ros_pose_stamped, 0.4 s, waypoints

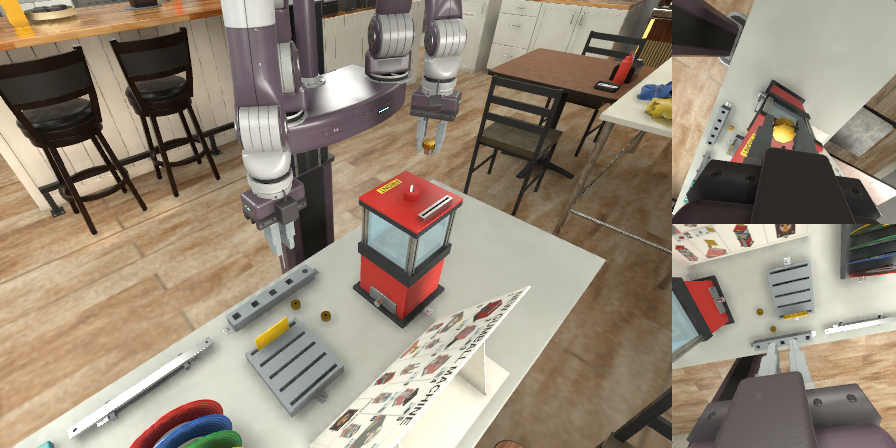R 302 -378 334, 0 0 -100, -3 -100 0, 17. L 318 41 382, 0 1 -100, 93 36 1, 31. Base. Camera 721 -618 772, -57 51 -64, 68 73 -2
right_pose: {position: {x: 0.3017, y: -0.3779, z: 0.3335}, orientation: {x: 1.000, y: -0.013, z: -0.002, w: 0.001}}
right_gripper: {position: 0.0169}
left_pose: {position: {x: 0.3179, y: 0.0412, z: 0.3824}, orientation: {x: -0.566, y: -0.824, z: -0.005, w: 0.001}}
left_gripper: {position: 0.0305}
base: {forward: 0.0000, left: 0.0000, turn_left: 0.000}

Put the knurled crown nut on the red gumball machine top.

right_pose: {position: {x: 0.3016, y: -0.3782, z: 0.3335}, orientation: {x: 1.000, y: -0.013, z: -0.002, w: 0.000}}
left_pose: {position: {x: 0.3581, y: -0.0645, z: 0.4315}, orientation: {x: -0.515, y: -0.857, z: -0.002, w: 0.000}}
left_gripper: {position: 0.0000}
base: {forward: 0.0001, left: -0.0002, turn_left: 0.000}
